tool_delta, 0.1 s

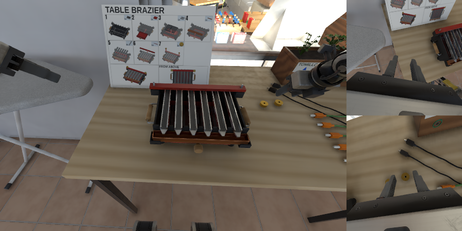R 406 344 408, 2 87 50, 100 0 -4, 46. L -295 198 302, 30 82 49, 86 0 -52, 34. Base. Head 1 49. Camera 407, 0 75 66, 100 0 0

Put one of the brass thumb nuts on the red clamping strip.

R487499516 L500500500500500500500 B500500500 E500500
